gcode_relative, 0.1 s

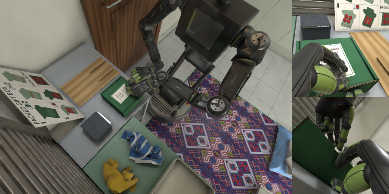R 420 -165 40, 85 -22 -47, 49 5 87, 24, tips 15 27 124, 24 66 125, 6 66 125, -10 40 66, -21 40 59. L 467 -138 93, 8 -70 -71, -99 -10 -2, 7, tips 15 -35 125, 24 -58 126, 6 -57 125, -10 -40 66, -21 -39 60. Base. Camera 732 170 872, -34 -22 -91, -71 69 10

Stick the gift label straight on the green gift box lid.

T1 G91 G1 X-0.7 Y-0.2 Z0.1 A0.0 B0.0 C0.0 S27.0
T2 G91 G1 X-0.1 Y0.0 Z1.1 A0.0 B0.0 C0.0 S8.2
